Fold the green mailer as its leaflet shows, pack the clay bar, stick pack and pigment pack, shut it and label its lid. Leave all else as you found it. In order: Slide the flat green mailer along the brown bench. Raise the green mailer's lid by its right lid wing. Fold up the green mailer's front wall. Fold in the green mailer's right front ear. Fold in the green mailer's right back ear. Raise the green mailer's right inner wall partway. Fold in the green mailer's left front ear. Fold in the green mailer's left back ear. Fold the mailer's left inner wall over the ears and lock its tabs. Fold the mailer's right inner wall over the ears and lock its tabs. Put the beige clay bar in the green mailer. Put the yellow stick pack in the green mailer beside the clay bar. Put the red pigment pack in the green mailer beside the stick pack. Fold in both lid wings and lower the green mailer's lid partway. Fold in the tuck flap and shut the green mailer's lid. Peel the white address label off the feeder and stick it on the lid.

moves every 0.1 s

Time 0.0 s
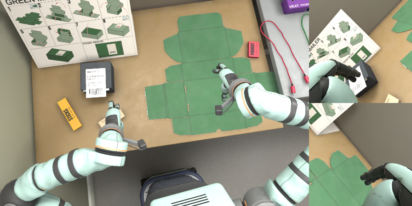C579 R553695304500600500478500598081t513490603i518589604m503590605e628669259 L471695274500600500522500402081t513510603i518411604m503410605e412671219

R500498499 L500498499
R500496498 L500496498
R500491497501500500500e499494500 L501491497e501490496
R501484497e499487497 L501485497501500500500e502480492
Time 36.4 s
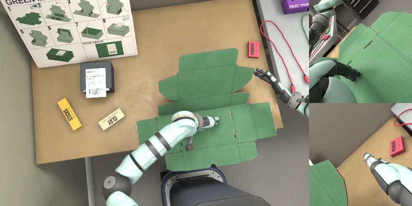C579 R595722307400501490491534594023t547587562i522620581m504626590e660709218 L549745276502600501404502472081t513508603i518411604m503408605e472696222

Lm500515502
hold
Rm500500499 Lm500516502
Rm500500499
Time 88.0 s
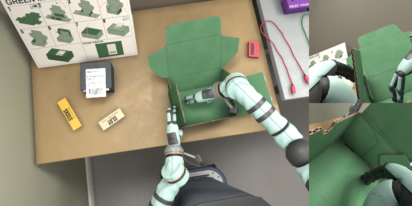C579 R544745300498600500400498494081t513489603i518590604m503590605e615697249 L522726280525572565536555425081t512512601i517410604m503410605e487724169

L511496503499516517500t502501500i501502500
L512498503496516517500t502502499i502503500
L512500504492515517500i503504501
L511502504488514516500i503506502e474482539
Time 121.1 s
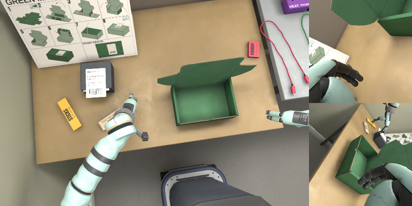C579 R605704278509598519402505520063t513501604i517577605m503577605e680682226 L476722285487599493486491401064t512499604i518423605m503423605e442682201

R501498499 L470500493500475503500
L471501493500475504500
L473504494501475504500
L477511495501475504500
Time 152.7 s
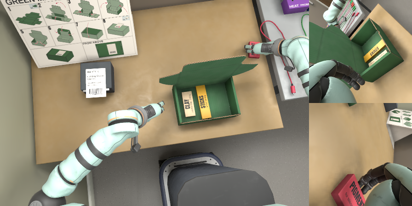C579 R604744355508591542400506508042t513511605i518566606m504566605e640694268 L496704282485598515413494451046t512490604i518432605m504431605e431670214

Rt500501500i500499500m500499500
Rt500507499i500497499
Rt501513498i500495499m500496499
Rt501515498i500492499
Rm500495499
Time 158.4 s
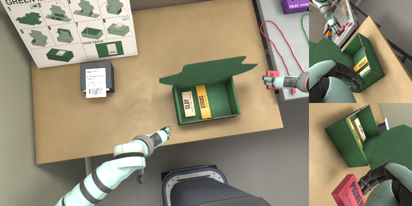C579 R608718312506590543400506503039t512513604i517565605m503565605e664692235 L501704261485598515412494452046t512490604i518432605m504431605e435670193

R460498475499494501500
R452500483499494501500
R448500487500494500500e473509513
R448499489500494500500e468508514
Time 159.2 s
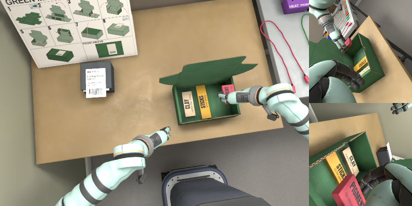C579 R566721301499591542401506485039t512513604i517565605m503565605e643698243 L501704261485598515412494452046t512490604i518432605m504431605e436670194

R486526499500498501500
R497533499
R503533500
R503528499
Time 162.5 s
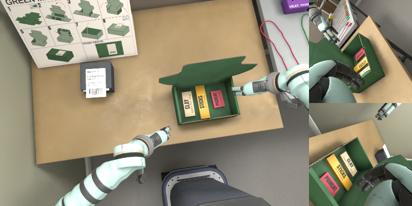C579 R579707304500597526402505483052t513507605i518572605m503571605e649687249 L501704261485598515412494452046t512490604i518432605m504431605e436670194

R523468521500492502500
R516468527508487505500
R512469531511485506500
R510471531511485506500
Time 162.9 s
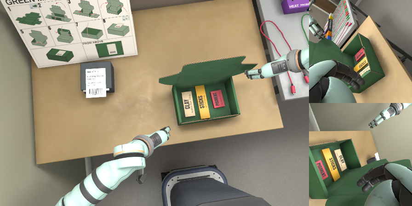C579 R585694317487593534407500464052t513507605i518572605m503571605e648677255 L501704261485598515412494452046t512490604i518432605m504431605e436670194

R506482519507491504500
hold
hold
hold
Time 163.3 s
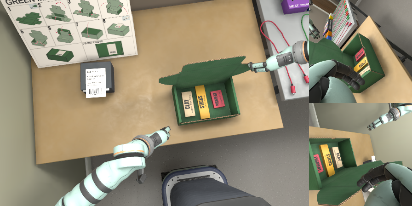C579 R586691321483591537409499459052t513507605i518572605m503571605e646675257 L501704261485598515412494452046t512490604i518432605m504431605e435670194

R493499500500491500500t500497500i500503500m501503500 L503493518503507500500t500502500i500497500m500498500
R487500502500482500500t500496500i500504500m501504500 L506487538506515500500t500507500i500492500m500493500
R485503503500481500500t500496500 L507486546506518499500
R487506503500483500500 L507487546507517499500
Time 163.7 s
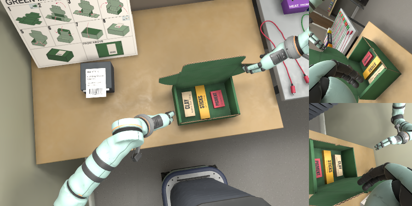C579 R580693322474591532421499439059t512504605i518575605m504575605e638671260 L503700278490596525404498472058t512496604i518425605m504425605e440672204

R491510500500489500500 L507485544508517499500
R494514498501495500500 L507484543507517500500
R496517498501497500500 L507485543507517500500
R497516498500497500500 L508486542507517499500
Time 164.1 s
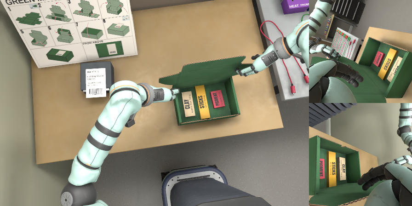C579 R577700322471591530427499432060t512503605i518576605m504575605e632671261 L506694298500593536400500498060t512497604i518424605m504425605e451672220

R498510499 L509489537507518499500
L510492529505520500500
L512496519503522500500
L513502510502522500500
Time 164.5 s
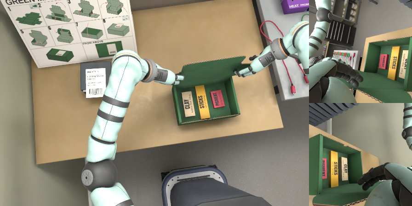C579 R577702322471591529428499431060t512503605i518576605m504575605e631672261 L511692310513591539405501530060t512497604i518424605m504425605e465668233

L512508505501516500500
L510514503501509500500
L507519501500505500500
R500498498500501500500 L505519500
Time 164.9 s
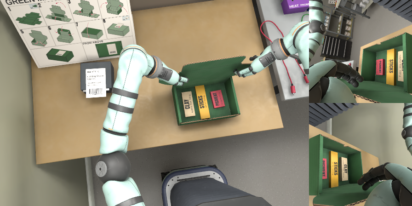C579 R577701322471591529428499431060t512503605i518576605m504575605e631672261 L515699312519591536410501543060t512497604i518424605m504425605e473668238

R498498496500507500500 L504511499500494501500
R497499495500514500500 L505503496501487501500
R497498493500516500500 L505498494501483501500
R496497493501516500500 L505498494500482500500
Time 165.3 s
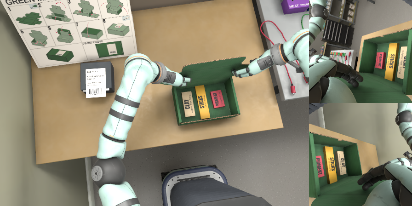C579 R576701320478591535415500447060t512503605i518576605m504575605e636677258 L517702311510591540403500524060t512497604i518424605m504425605e470673234

R497498493501518500500e509515491 L505498494500482499500
R497499492500520500500 L505498493500481500500
R497499492500519500500m499501500 L506499493500481500500t501499500
R496499492500518500500t501501500 L507499493500482500500m499499500
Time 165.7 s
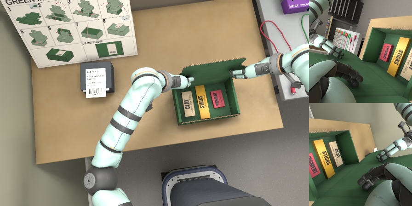C579 R575701318490591540404500474061t511501604i518576605m504575605e642683254 L519702309498591541400500495061t511499604i518424605m505425605e464675229

R494498491500516501500t502502500 L508498493500484500500m498499500
R493498490500513501500 L509498493500486500500t502498501
R496498494500508500500 L506498495500492500500t503497501
R499499497t503504501 Lm499498500
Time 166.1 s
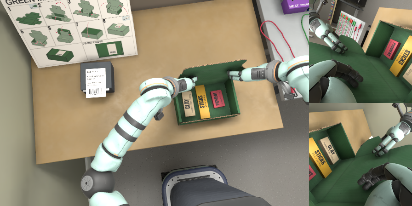C579 R573701315496591541401500490062t512501604i518576605m504576605e644685252 L521701306492591540402500479062t512499604i518424605m503425605e462676228

Rt503504501m499501501 Lt502496501
Rt503504501
Rt503505501 Lt502496500
Lt502495500
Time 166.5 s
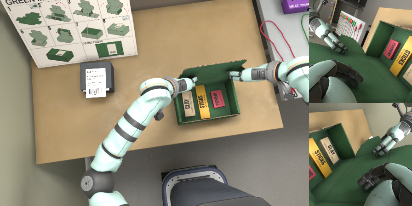C579 R573701315496591541401500490061t513502604i518576605m503576606e644685252 L521701306492591540402500479061t513498605i518424605m503424605e462676228

Lt501496500i500504500m500501500
Rm499501500 Lt500492501i500507501m500503500
Rt501502500i500498500m500499499 L501499499501500500500t500491501i500507501m501504500
R499500498502500500500t501500500i500495500m500496499 L501499498502500500500t500485500i500509500m501506500
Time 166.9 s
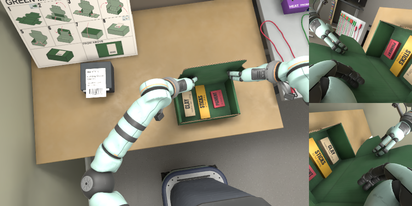C579 R573701315496591541401500490061t513502604i518575605m503575605e644685252 L521701306492591541402500479052t512494605i518431606m503427605e462676227

R499500496503500500500t500499500m500495500 L502499497503500501500t501484499i500508499m500505499
R499500495504500501500i500495500m500495500 L503499496503500501500t501482497i500511498m500508499
R499499495504499501500i500495500m500495500 L503499495504501501500t502482497i500511498m500510499
R500499495504499500500i500495500m500495500 L503499495504501501500t501484497i500511498m500510499
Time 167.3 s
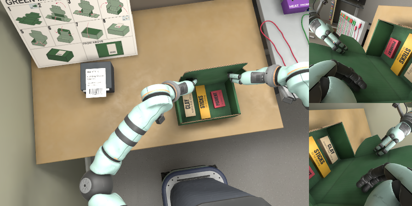C579 R573701313495589546401500489059t512498604i518568605m503569605e645687250 L522702305491588546402500479027t513480604i517444604m504436604e461678226

R499499494504500500500i500495500m500495500 L503499495504501501500t501485496i500509498m500509499
R499500494504500501500t501503501i500495500m500495500 L503499495504501501500t501486496i500507498m500508499
R499500495504499501500i500495500m500495500 L503499495504500501500t502487496i500506499m500507499
R499500495504499500500i500495500m500495500 L504499495504500501500t502488497m500505500
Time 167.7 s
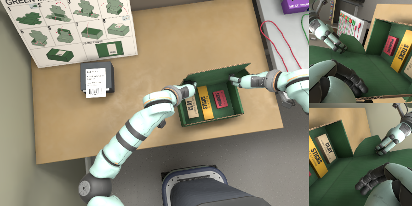C579 R572701311494586552401500489054t512496604i518563605m503563605e647690248 L523702303490585551402501479010t513472602i517453602m504446603e460679224

R499500495504500500500t501503501i500495500m500495500 L503499496503501501500t502489497i500504500m500504500
R499500495504500501500i500495500m500495500 L503500496503501501500t501489497i500504499m500504500
R499500495504499501500t501502501i500495500m500495500 L503499495504501501500t501489497i500504500m500505500
R500500495504499500500i500495500m500495500 L503499495504501501500i500503499m500505499
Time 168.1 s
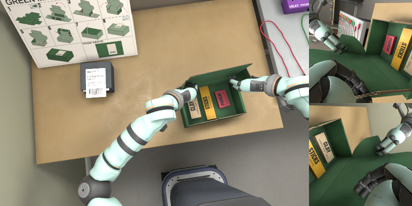C579 R572701310493582556401500488049t512495604i518557605m503557605e648692246 L524702302489582556402501480004t513469602i518457602m504448604e459681222

R500500495504499500500t501502501i500495500m500495500 L502499495504500501500t501488496i500503499m500506498
R499500495504500501500t501502500i500494500m500495500 L502499495504500501500i499504499m500507498
R499499495503500501500t501501500i500494500m500495500 L503499496504501501500t502488496
R500499497502500500500i500494500m500495500
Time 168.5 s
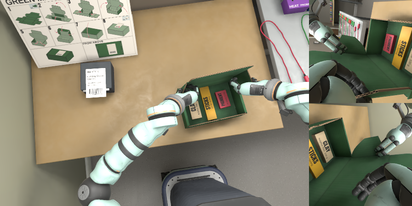C579 R572702308493579560401500488044t511494604i518550606m504551605e649694244 L525702300489579560402501481003t513469603i517458602m503449605e458683220

Ri500494500m500495500 Lt502487495i500504499m500507497
Rt501502501i500494500m500495500 Lt502486495m500508497
Ri500494500m500495500
Rm500495500 Li500504498
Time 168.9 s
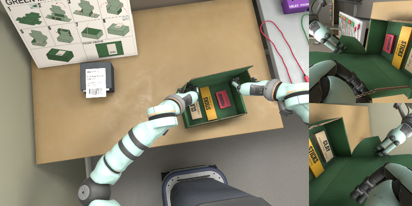C579 R572702308493579561401500488039t511493604i518544606m504545605e649694244 L525702301489579560402501481002t513469603i517458603m503449605e458683220

Rt501507501i500496498m500499499 Lt502486495i500505498m501508496
Rt502511502i500496498m500499499
hold
Rt501509501i500499499m500498499
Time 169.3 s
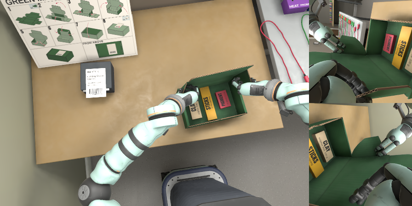C579 R572702308493579561401500488028t512499605i517536603m504544605e649694244 L525702301489579560402501481002t513469603i517458603m504450605e458683220

Rt501509501i499500500
Rt501508500i500501500m500498499 L500499499
Rt501508500i500499500m500498500
Rt501508500m500497500
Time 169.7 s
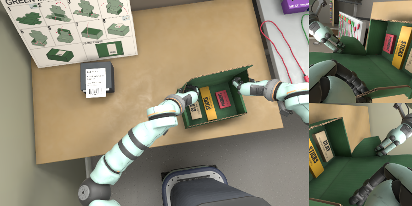C579 R572702308493579561401500488019t512506605i517533602m504542604e649694244 L525702300489579560402501481002t513469603i517458603m504450604e458683220

Rt501512499i500497498m500494499
Rt501516498i500497498m500492499
Rt501517498i499497499
Rt501516497m501496499
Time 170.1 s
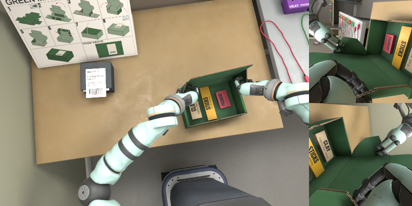C579 R572702308493579561401500488002t513517604i517530600m503534603e649694244 L525702301489579560402501481001t513469603i517458603m504451604e458683220

Rt501514497m501498499 Lt503485494
R499498498t501513497i499498499
Rt501513497i499496498m500499499
Rm500499499
Ri499495497
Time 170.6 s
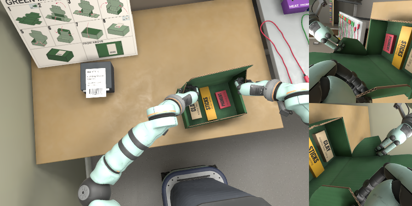C579 R572702308493579561401500488000t513519604i516531601m504532602e649694244 L525702300489579560402500481001t513468603i517458603m504451604e458683220

Ri499494497
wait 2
Rt500513497
L501499499500498500500
R500499498502499501500 L504500498501493500500e507509501
R500500496503499501500 L508500497503489500500
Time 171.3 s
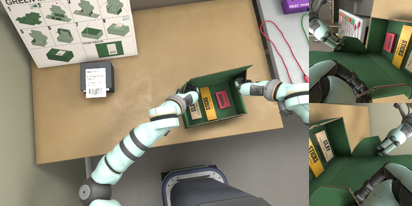C579 R572702308492578562401499488000t513519604i516531601m504532602e649695243 L525702300486579560403501477001t513468603i517458603m504452604e459685220

R500500495503500501500 L510501497504488499500t504485494m500506498
R501501495504500501500 L510501497505489499500m499504499
R501502493506500501500 L510502495506489499500i499505498m499502500
R501503493506500501500 L509502495506491499500i499506497
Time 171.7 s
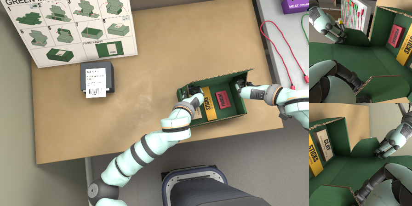C579 R572703306491574567401499488000t513519604i516531601m504532602e650698240 L529703299476574562408504461000t514468603i517458603m503455603e464691219

L505501496504495500500
Lt502486495m501502499
Lt502485495i500508497m501503499
hold
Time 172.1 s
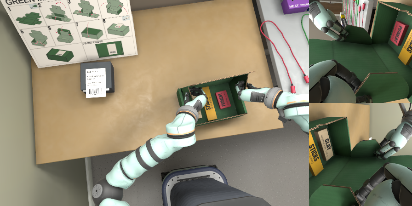C579 R572703305491572569401499488000t513519604i516531601m504532602e651699239 L529703298474572564410505457000t514468603i517457603m504456603e466694218

R499501497502500501500 L502501498502500500500
R501505491509500502500 L503505492509500502500t502485494
R502510486515500503500e502525468 L504509486515500503500
R502513484517500504500e501528461 L504512484517500504500m500501499
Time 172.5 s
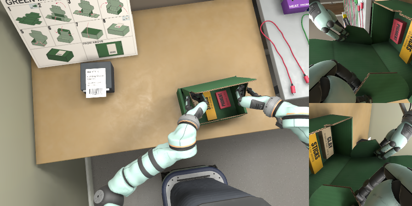C579 R573706302489560579401497488000t513519604i516531601m504532602e652705231 L530705295471561574410509458000t513468603i517457604m504456603e466699213

R502514484517500504500e502525460 L503513485517500504500
R501514485517500504500e501522461 L502513486517502504500
R500514486516500503500e498520462 L499513486516504505500
R498513484515501503500e495518462 L495513486514505506500
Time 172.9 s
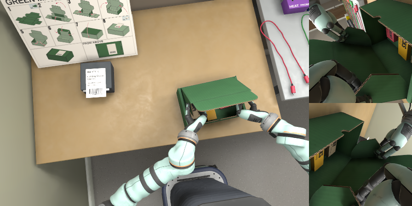C579 R574711296486539591401495487000t513519604i517531601m504532602e652715214 L531710289471539587408512464000t513467603i517457604m504455603e465707200

R496512483514502503500i499494496e493515463 L492512485513506507500
R494511482513503502500e489514465 L490511484512508507500
R493510481511503502500 L488510485510508506500i500510496m500503500
R492508483509503502500 L488508487508507505500
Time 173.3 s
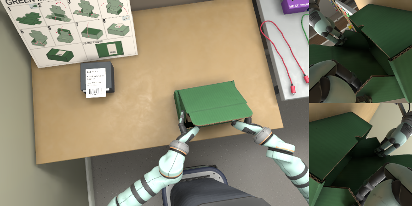C579 R572716289489521597401493490000t513520604i517531601m504532602e649721199 L526714283478521595403508476000t513467603i517457604m504455604e459708189

R493505487507503501500 L490506490506506505500
Rm500499500 L495504495
R499500498 L499501498501501501500
hold
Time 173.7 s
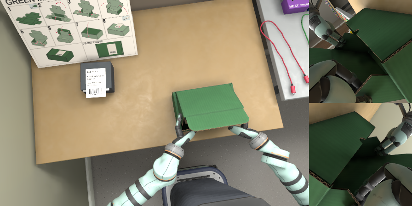C579 R570717287491517598401493492000t513520604i516531601m504532602e645723193 L525715281482517597402506481000t513467603i517457604m504455604e456707185

L500500500
Rt500508499i499496498
Rt500502500i500499500
Rt500499500i500501500m500501500
Rt500499499m500502500
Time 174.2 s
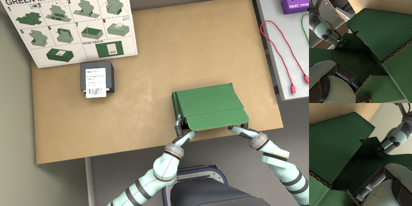C579 R570717287491517598401493492001t513518604i517531601m504532602e645723193 L525715281482517597402506481000t513467603i517457604m504455604e456707185

Rt500499499i500502501m500503500 Lt503484494i500511495
Rt500499499i500504501m500503500
Rt500496500i501513503m500511502
Rt499496501i501520503m500518503 Li496508495
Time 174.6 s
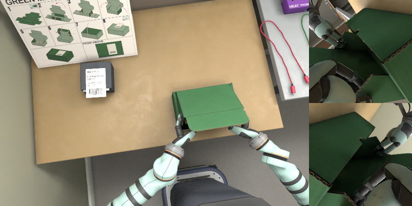C579 R570717287491517598401493492009t513514604i517535602m504537602e645723193 L525715281482516597402506481000t514468604i521458604m504456604e456707185

Ri501519503m500515502
Rt499500501i501514502m500513502
Rt500503500i500507501m499507501 Li499511495
Rt500505500
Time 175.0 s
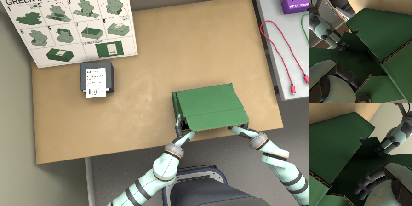C579 R570717287491517598401493492029t512512605i518554605m504554605e645723193 L524716281482517597402506481000t513467604i516457604m504455605e456707185

Rt500505500
Rt500505500i500501500
Rt500505500
R502498499t500499500i500507500m500507500
R509498499t500492500i500512500m500512500
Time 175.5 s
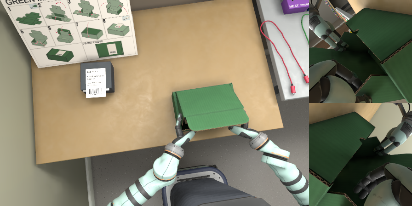C579 R571717287491517598401493492029t512515605i518557605m503557605e645723193 L525715281482517597402506481000t513467604i518457604m504455605e456707185

R514498497t501483499i500516500m500516500
R513498491t500480499i500518500m500517500
R510496483t500481498i500518500m500518500
R509494473501500500500i500515500m500518500 L500499499
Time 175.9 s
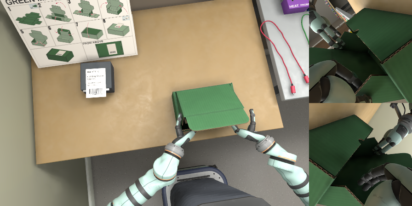C579 R576716283491517598401493492069t513496604i518578606m503577606e651721189 L525715281482517597402506481000t513467604i518457604m504455605e456707185

R511494470498502500500
R519495479490507499500i500505499
R527497491483511498500e485504480 Lt505485493m499502499
R531499498479513497500i500503499e481505491 Lt504487495i499510495
